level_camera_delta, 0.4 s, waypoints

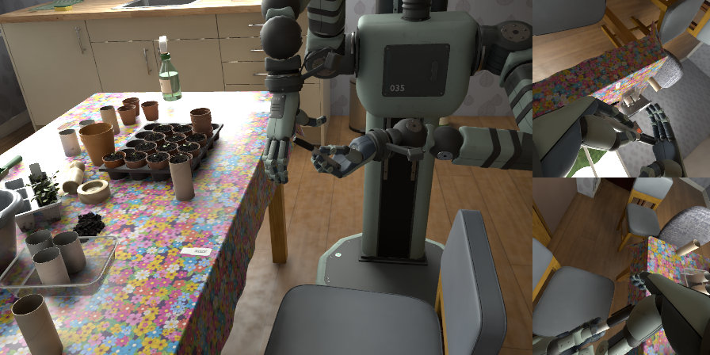R 45 359 736, 45 87 21, -56 46 -69, 81, tips 13 -31 89, 17 110 90, 4 111 91, -10 111 88. L 76 378 765, -74 -54 -40, 59 -81 0, 3, tips 13 -31 105, 21 -45 106, 6 -48 106, -9 -35 50. Camera 548, -3 48 88, 100 7 0

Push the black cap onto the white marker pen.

R510520504491504506500t500500500i500500500m500500500r500500500 L500500500499501500497t501493498i498503500m499506497r500499500
